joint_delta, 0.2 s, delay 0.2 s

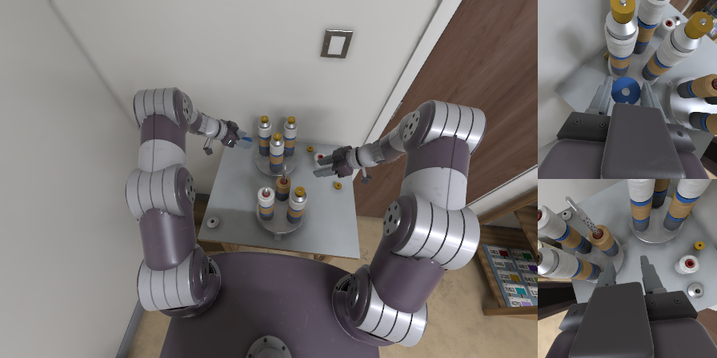R joints 12 35 25 92 -114 -51 39, 494 -121 195, 17 69 -71, 97 -26 -2, 46. L joints 14 51 10 83 -108 -43 51, 606 172 186, 41 -58 -71, -83 -56 -2, 51. Torso joints 795. Base. Camera 13 8 837, 54 6 -84, 12 -99 0

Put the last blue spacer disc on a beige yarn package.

R502695442308501507575500 L451412489569394409502492 B500500500
